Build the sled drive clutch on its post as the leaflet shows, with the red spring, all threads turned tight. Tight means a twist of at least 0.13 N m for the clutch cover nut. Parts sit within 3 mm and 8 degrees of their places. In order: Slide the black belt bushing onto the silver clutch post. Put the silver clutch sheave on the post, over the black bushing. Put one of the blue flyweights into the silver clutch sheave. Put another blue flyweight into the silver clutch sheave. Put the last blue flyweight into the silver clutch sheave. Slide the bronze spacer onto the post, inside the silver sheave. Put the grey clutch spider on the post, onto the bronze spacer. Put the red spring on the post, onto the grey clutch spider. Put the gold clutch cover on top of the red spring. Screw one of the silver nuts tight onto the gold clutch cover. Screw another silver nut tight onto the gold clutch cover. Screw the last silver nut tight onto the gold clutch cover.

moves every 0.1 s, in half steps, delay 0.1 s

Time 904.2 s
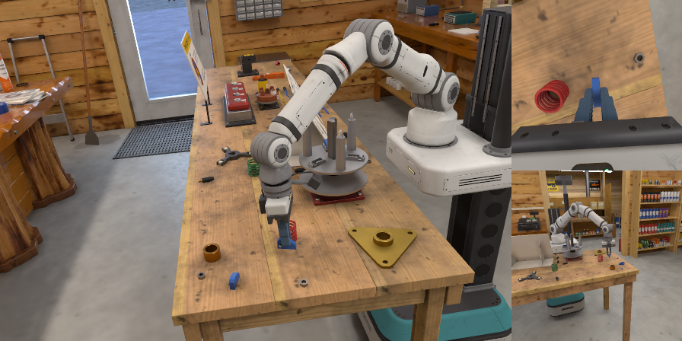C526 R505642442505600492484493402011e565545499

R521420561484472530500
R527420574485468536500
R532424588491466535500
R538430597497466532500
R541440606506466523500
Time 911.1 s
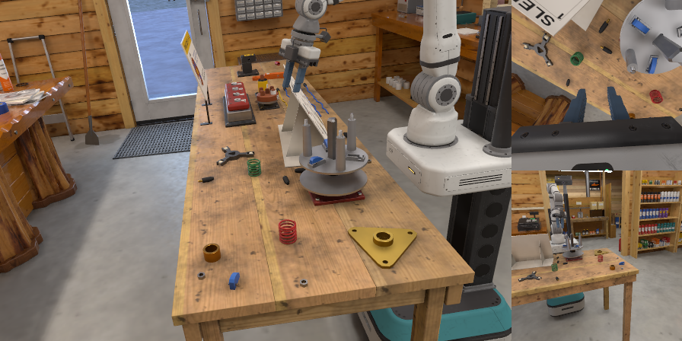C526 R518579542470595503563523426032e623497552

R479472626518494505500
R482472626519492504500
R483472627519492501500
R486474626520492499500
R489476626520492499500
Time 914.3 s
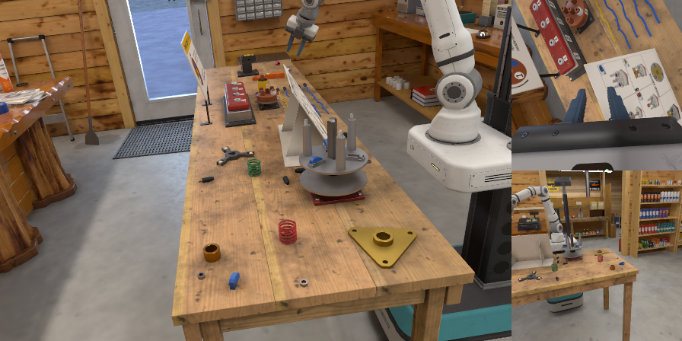C526 R532576653468586541584545470032e622503576

hold
hold
B500500501
B500500505
B500500513
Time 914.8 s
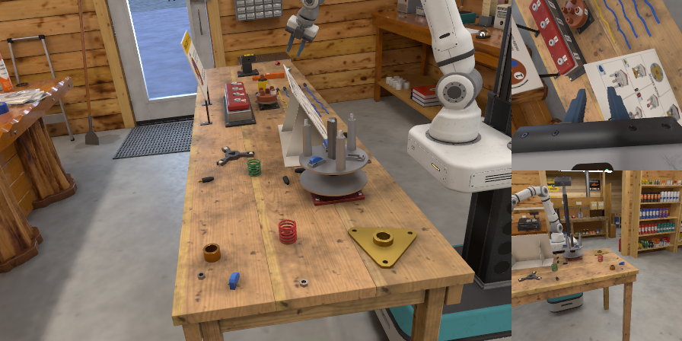C526 R532577653469586541584545470032e623503576

B501500523
R498500499 B501500533
B500500542
R499500497 B499500552
B499501561
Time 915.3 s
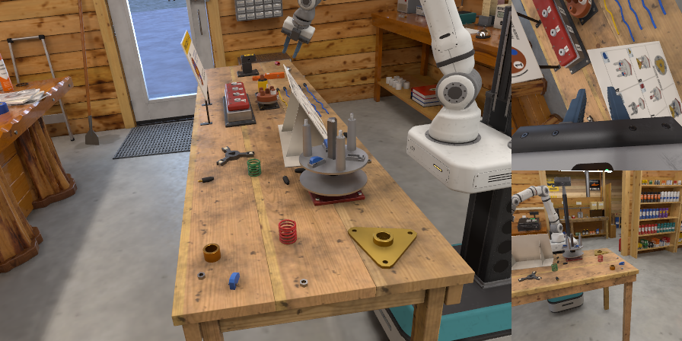C526 R526577646467586539586545475032e621503574

B500502570
B500502579
R500500500 B501502587
B501503593
R498500496 B500503600
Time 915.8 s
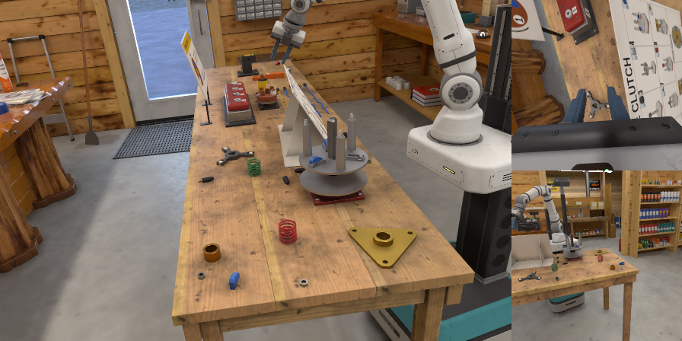C526 R513576621460586533589545490032e619503567

B500504606
R499500497500498500500 B500506610
B499506614
B499507619
B503511617
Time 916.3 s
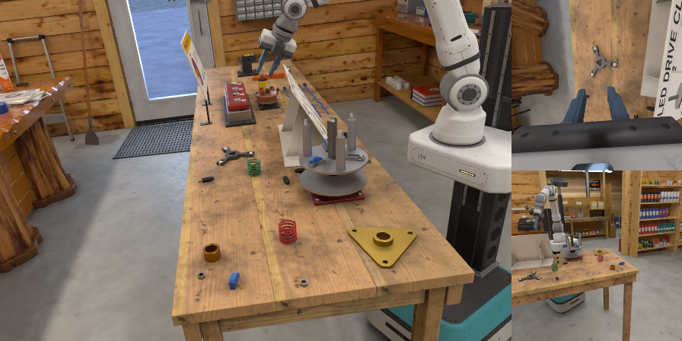C526 R501577578453586520588545515032e617503556

B501508616
B500508619
B502513612
B502513611
B499510612
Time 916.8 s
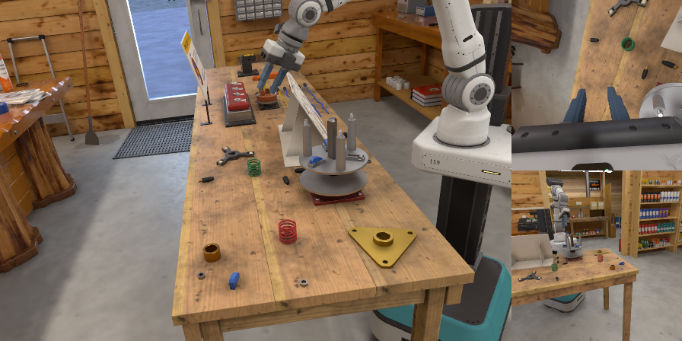C526 R502576523449586504579545543032e620503540

B502516604
B501517596
R500500500 B498514595
B500519590
B500521584
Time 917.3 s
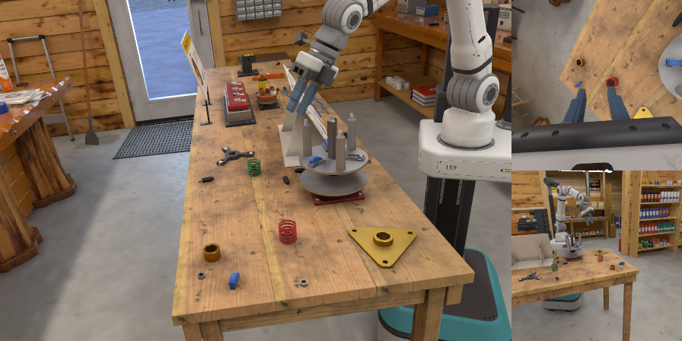C526 R518577476450586487561545565032e625503527

B497517580
B497521577
B498524566
R503500495 B496522564
B497524561
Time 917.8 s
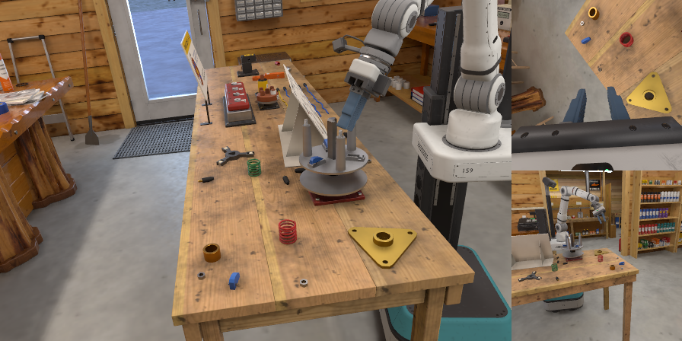C526 R542577441454586477544545578032e632503518

B498526546
B496524538
R493500507 B496525534
R500500500500502500500 B496527527
B496527523
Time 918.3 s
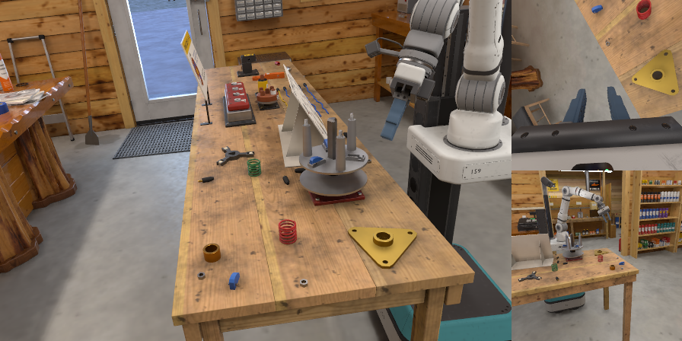C526 R556576426458586470533545583032e637503513

R498500503
R499500502
hold
hold
hold
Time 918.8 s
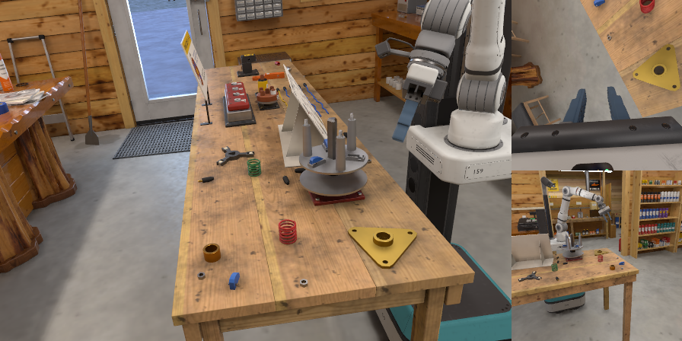C526 R560577423459586470531545584032e638503513

hold
hold
R499500502
hold
hold
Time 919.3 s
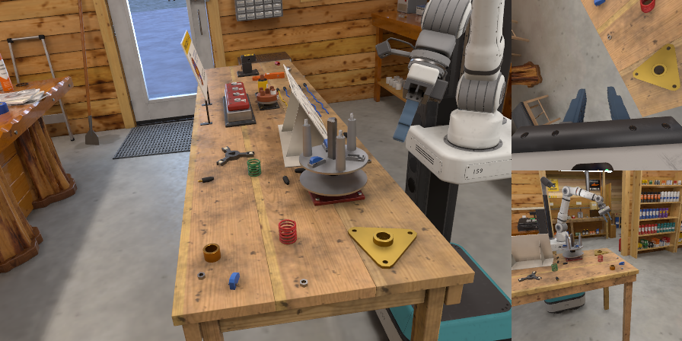C526 R560577424459586469531545584032e638503513

B500500500
B502500500
B505500500
B510500500
B515500500
B520500499
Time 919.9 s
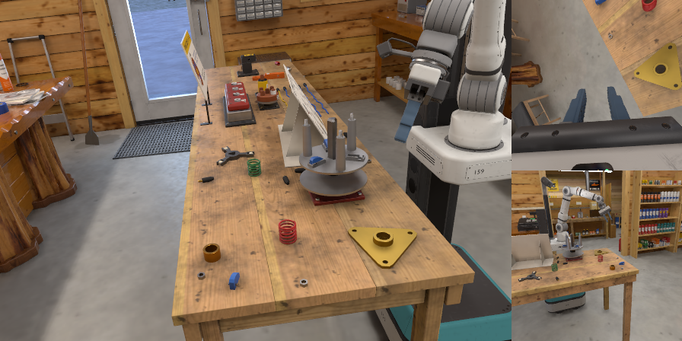C526 R561576422459586469531545584032e638503511

B525499499
B530499498
B534499498
B538499499
B541499500
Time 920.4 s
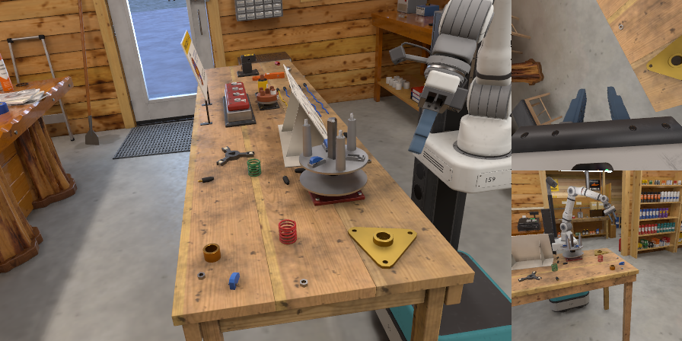C526 R563577407459586469530545584032e640503498

B545499500
B548499501
B551499502
B553499503
B555499504
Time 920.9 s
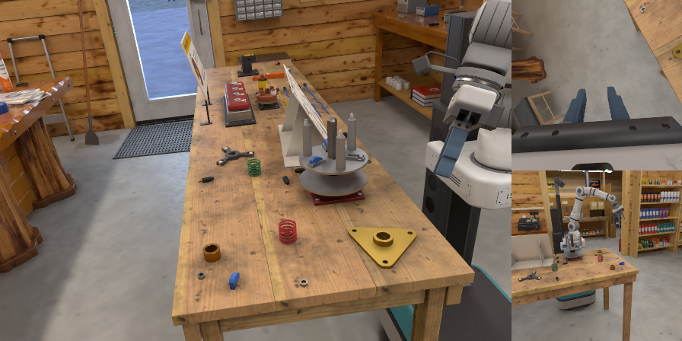C526 R565577384459586469530545584032e642503474

B556500504
B557500505
B557500505
B557500505
B557501504
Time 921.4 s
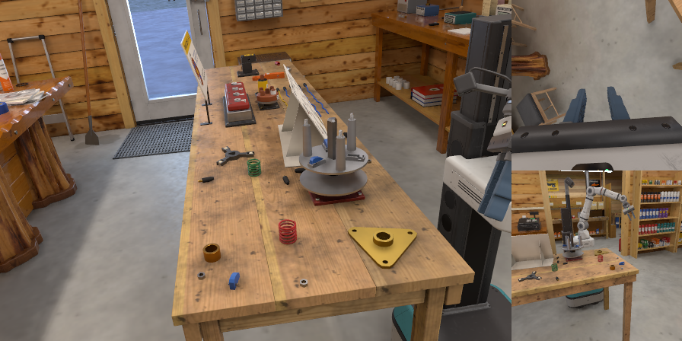C526 R568577354459586469530545584032e645503445

B556501504
B554501502
B552501500
B550501500
B547501499
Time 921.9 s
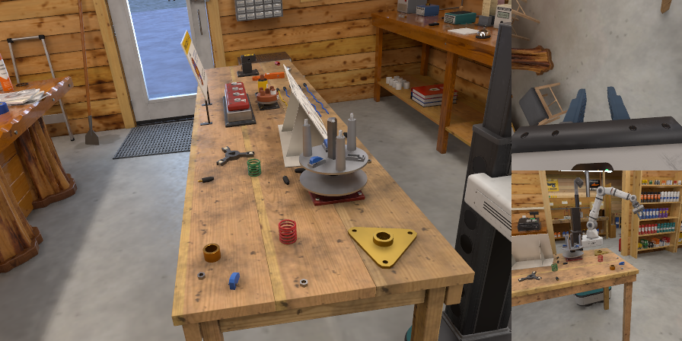C526 R573577324460586468528545585032e648503416

B544501499
B540501498
B537501498
B533501498
B528501499
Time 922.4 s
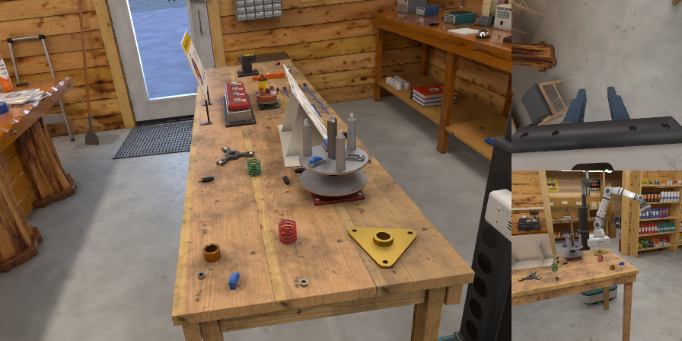C526 R576577302460586468528545585032e651503394

B523501499
B519501499
B514501499
B509501499
hold
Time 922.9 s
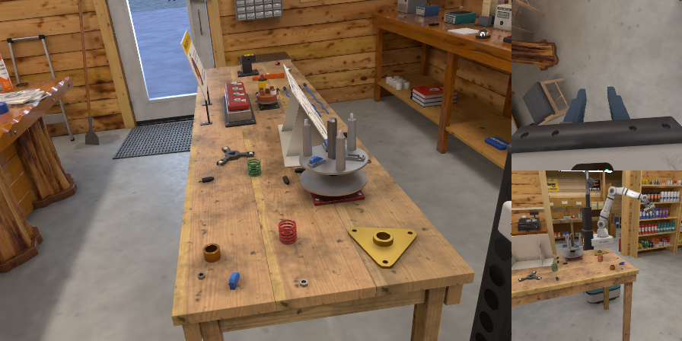C526 R578577290460586468528545585032e652503383

B503501496
B505501489
B508501479
R498500499 B512501467
B516500455
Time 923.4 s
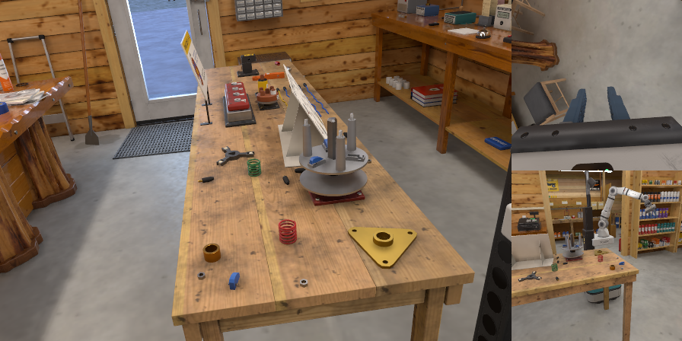C526 R577577288460586468529545585032e652503380

B520500443
R497502501 B523499431
B527498420
B530496408
B533495399
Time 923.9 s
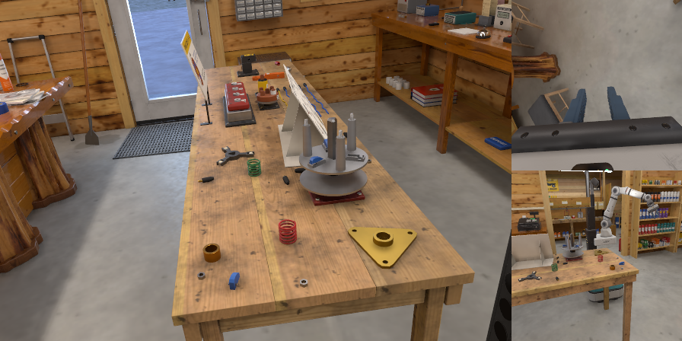C526 R562576290456586473538545581032e648503372

R499500502 B535493393
B538492390
B540490391
R500500500 B541489390
R499500502500502500500 B543487389
